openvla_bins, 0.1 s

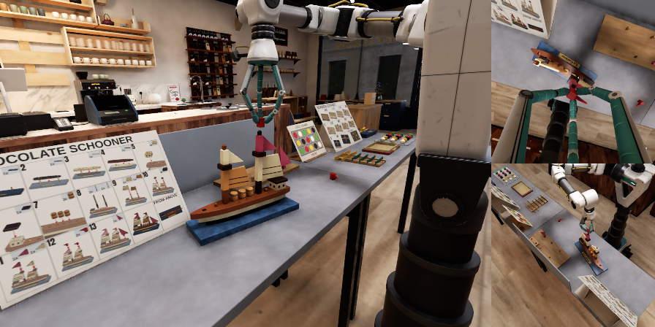R 44 -124 695, 0 96 28, 83 -16 53, 16, tips 0 -15 198, 12 7 198, -13 7 198. Base. Camera 386, -3 -95 -30

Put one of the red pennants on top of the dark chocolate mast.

127 129 130 128 126 127 3 128 128 128 128 128 128 128 128 128 128 128 128
